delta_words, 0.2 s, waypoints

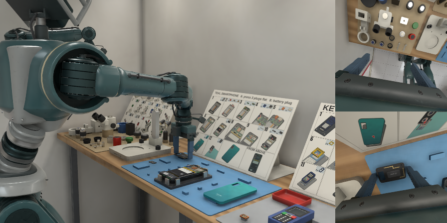R 65 395 1317, 0 100 0, 57 0 -82, 82. L -357 119 1551, 0 100 0, 60 0 -80, 110. Base. Camera 415, 0 17 99, 100 -1 0

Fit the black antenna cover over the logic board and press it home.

R down 1 L right 0 B500500500
